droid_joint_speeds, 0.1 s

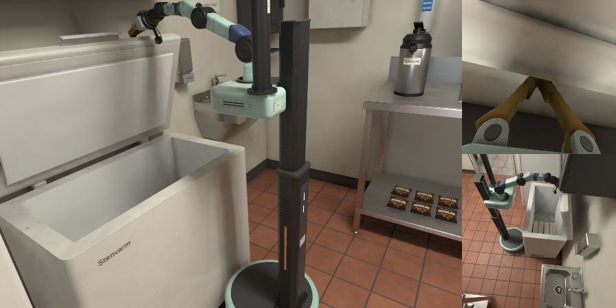R joints 0 54 33 -1 24 1, 663 -1 1322, 93 -1 -36, 1 100 0, 0. Torso joints 898. Camera -527 929 1356, 55 -73 -40, -81 -58 -6

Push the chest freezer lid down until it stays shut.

[0.00, -0.19, 0.21, 0.07, 0.22, -0.02, 1.00, 0.000]
